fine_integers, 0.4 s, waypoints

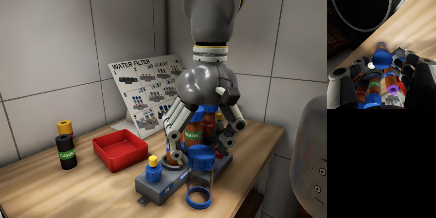R 377 122 857, 1 3 -100, 18 98 4, 71, tips 0 -48 176, 30 46 178, 0 47 178, -30 47 178. Camera 41 310 1081, 90 -28 -34, -31 -95 -3
37666,12224,85749,2869,31171,558,7087,0,-4758,17588,3034,4646,17774,0,4660,17811,-3034,4654,17786

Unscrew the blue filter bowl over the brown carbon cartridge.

38214,11953,92255,11321,29250,462,6711,0,-4616,17574,3034,4364,17778,0,4326,17805,-3034,4355,17778
